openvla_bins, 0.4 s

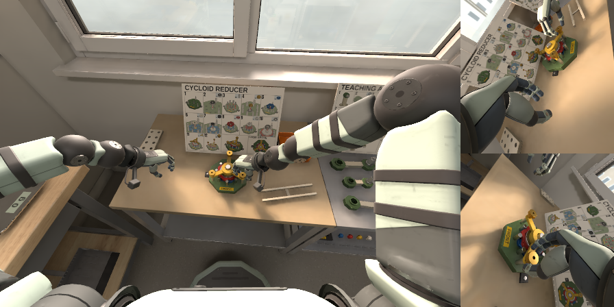R 46 82 655, -1 62 79, -79 -49 37, 30, tips 12 18 105, 20 61 105, 5 60 105, -8 34 55. L -232 63 616, 0 62 79, -71 56 -43, 29, tips 13 -19 104, 20 -60 105, 5 -60 106, -8 -34 55. Base. Head 0 52. Camera 645, 0 -62 -79

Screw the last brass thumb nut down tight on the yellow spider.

134 120 117 128 129 129 93 128 128 128 128 128 128 128 128 128 128 128 128 128 128 128 128 128 128 91 128 128 128 128 128 128 128 128 128 128 128 128 128 128 128 128 128
